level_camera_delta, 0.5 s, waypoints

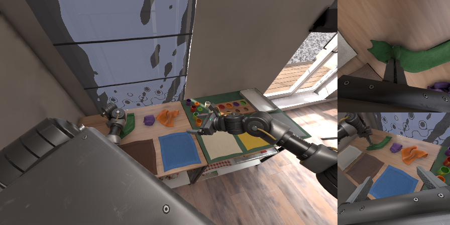R 138 530 384, -65 62 45, 57 0 82, 110. L -363 750 491, -2 100 -4, 53 4 85, 4. Base. Head 34 49. Camera 1534, 0 75 66, 100 0 0

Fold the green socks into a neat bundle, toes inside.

R500500500 L512489522496490501499 E500500
